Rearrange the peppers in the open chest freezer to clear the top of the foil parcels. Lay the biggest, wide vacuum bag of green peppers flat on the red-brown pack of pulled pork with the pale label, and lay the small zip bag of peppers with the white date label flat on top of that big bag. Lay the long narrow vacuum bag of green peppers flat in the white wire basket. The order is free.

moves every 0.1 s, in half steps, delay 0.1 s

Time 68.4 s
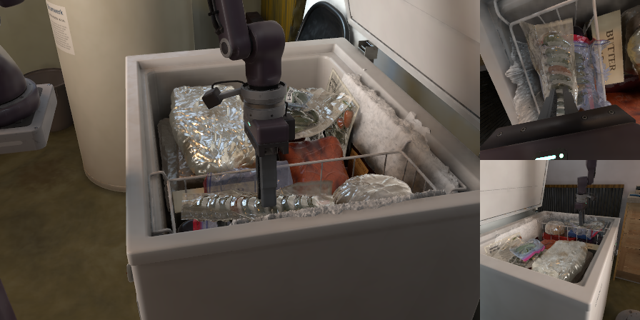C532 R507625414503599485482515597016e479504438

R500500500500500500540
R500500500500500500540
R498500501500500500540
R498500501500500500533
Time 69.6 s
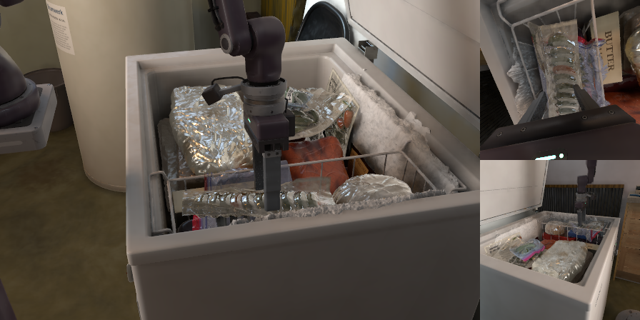C532 R507622415503599485482515597064e475501441

R494420532
R489418551
R485432575498500501500e431472556
R482450593
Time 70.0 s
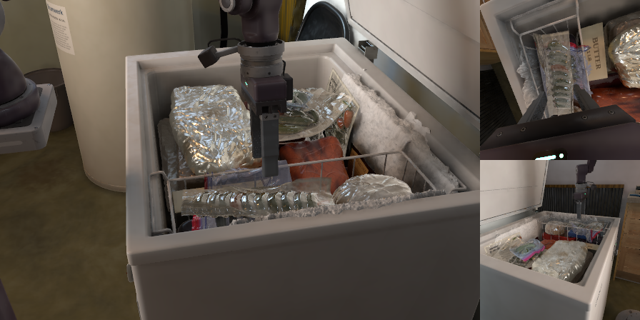C532 R506607422503599485482515597064e463493451

R481464603
R480472606
R481478599
R483482588
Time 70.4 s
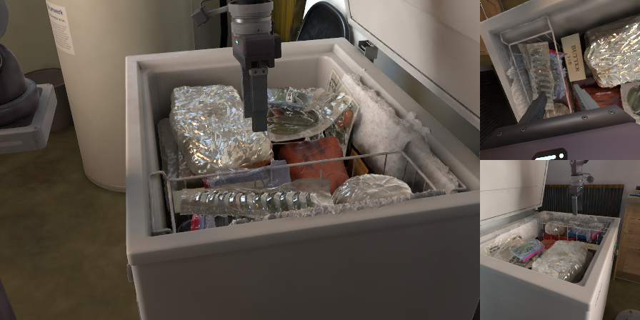C532 R503600440503599484482516597064e453493460

R487486567
R492490545
R496494524
hold
